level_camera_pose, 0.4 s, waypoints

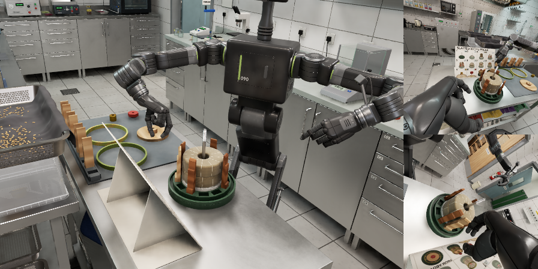R -128 526 1045, 1 95 -31, 99 -5 -12, 22, tips 15 28 124, 24 65 125, 6 66 126, -10 41 61, -22 39 55. L 366 449 931, -40 70 59, 83 0 56, 43, tips 15 -7 124, 15 -86 125, 6 -44 74, -10 -40 66, -22 -39 59. Base. Camera 741, 2 45 89, 100 -5 0
R468632511501595469599495488022t500500500i500500500m500500500r500500500l500500500 L591612483460570559583500556043t500500500i500500500m500500500r500500500l500500500 B500500500

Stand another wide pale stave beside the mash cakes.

R432635520491597478581495442022m500500499r500498504l500500504
